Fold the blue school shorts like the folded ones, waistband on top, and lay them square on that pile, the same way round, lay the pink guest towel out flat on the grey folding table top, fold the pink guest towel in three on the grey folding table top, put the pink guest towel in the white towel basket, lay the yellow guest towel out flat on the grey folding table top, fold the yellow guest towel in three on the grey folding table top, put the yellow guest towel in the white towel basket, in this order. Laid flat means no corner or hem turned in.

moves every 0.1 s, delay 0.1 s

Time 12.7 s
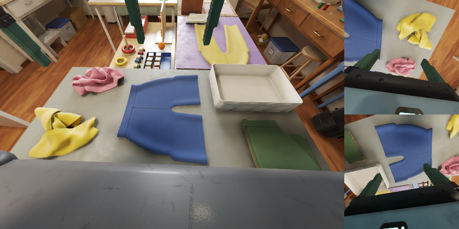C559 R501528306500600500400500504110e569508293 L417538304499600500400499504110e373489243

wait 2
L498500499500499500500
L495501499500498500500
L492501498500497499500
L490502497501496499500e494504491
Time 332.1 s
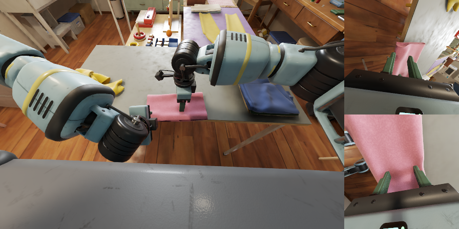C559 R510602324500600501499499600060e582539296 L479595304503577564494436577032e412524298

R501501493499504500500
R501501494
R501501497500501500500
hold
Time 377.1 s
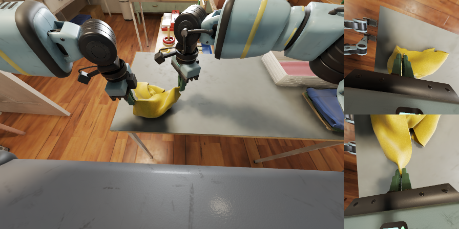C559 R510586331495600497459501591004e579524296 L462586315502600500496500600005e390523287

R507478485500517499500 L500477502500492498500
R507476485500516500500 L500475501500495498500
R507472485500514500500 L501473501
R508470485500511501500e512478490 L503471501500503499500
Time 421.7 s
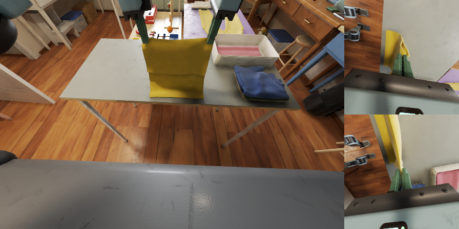C559 R533554355491600502503498600005e583513293 L477554357509600501504499600003e423514299

R500517521501500500500 L501517521
R501516519 L500515520
R501514518502500500500 L500514518501500500500
R501512515 L501512515
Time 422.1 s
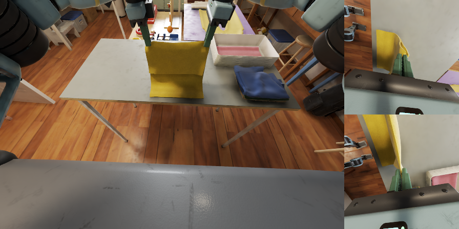C559 R533561364491600502503498600005e574518295 L478561367509600502504498600003e431519301

R500507509 L500507508
L500502503
L500500500501500500500
hold
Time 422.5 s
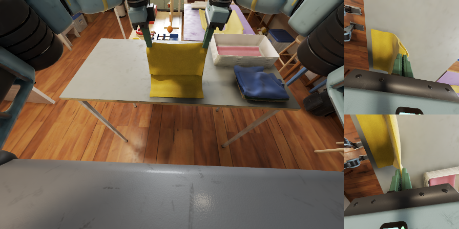C559 R533564368491600504503497600005e570520296 L478564370509600503504497600003e436521302

hold
hold
L500499500
hold
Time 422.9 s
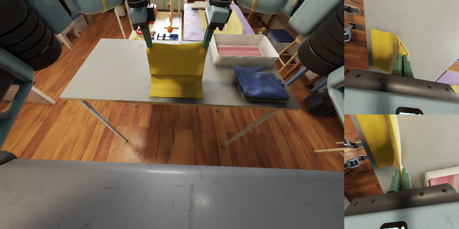C559 R533564368491600504503496600005e570520296 L478564370509600503503497600003e435521302

hold
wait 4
R501506502 L500507501
R502513503 L501513502501500501500
R502518503501500500500 L502518502
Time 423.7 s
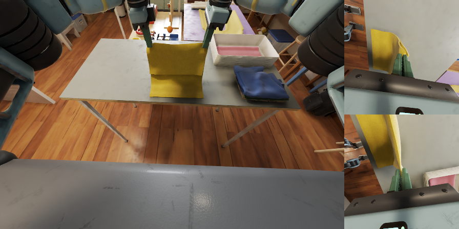C559 R533564368491600504503496600005e570521297 L478564370509600503503496600003e435522302

R502518502502500500500 L502518501501499500500
R502519500503500500500 L501518499503499500500e488504501
R501519498504499500500 L501519497504500500500
R501519494506499500500 L501520492506500499500
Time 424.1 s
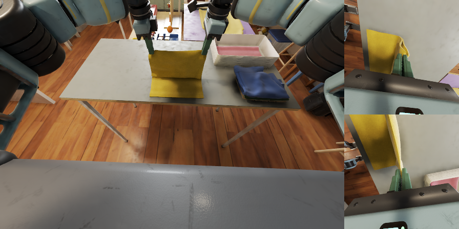C559 R534573369492599506503494600005e574524297 L478572370508599506502494600003e433525302

R501520489509500500500 L501520487508500499500
R500519484510500500500e536499491 L500518483510500499500
R500515482510500500500 L500515481510500500500
R500513481510500500500 L500514479510500500500
